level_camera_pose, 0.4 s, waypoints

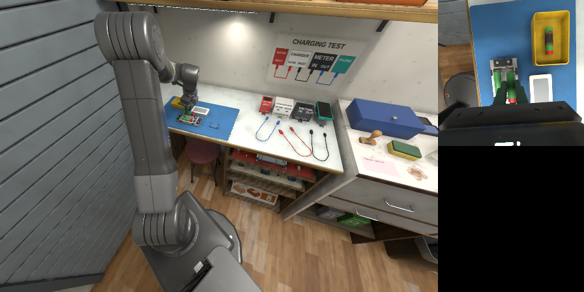R -177 535 671, -24 97 8, 31 0 95, 17. Base. Camera 602, 0 79 61, 100 0 0
R456634418476597508531500595017 B500500500

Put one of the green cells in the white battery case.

R455636418476597508531500595000
